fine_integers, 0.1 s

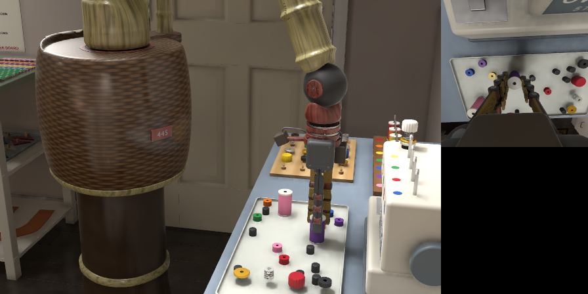R 613 85 56, 0 0 -100, 56 -83 0, 29. Base. Camera 1300 -800 608, -70 63 -34, 67 74 -1
61285,8535,5601,29976,9249,22,2948,0,0,0

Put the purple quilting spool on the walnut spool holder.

60966,9010,6303,29973,9248,-3,2563,4,23,2
